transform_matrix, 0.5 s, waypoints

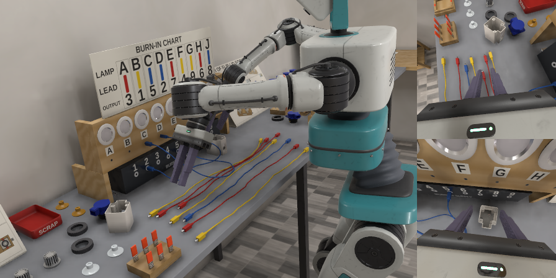R 578 -170 879, 49 -11 -86, -22 -97 -1, 80. L 498 224 861, 17 54 -82, 96 -29 1, 26. Base. Camera -138 1121 1393, 47 -81 -35, -88 -46 -11
right matrix: 0.840 -0.224 0.494 0.578 -0.198 -0.974 -0.106 -0.170 0.505 -0.009 -0.863 0.879; gripper: 0.080
left matrix: 0.229 0.958 0.170 0.498 0.791 -0.286 0.540 0.224 0.567 0.011 -0.824 0.861; gripper: 0.026
base: 0.000 0.000 0.000

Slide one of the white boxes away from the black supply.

right matrix: 0.846 -0.225 0.484 0.578 -0.196 -0.974 -0.112 -0.180 0.497 0.000 -0.868 0.877
left matrix: 0.129 0.988 0.086 0.486 0.812 -0.155 0.562 0.231 0.569 -0.003 -0.822 0.835
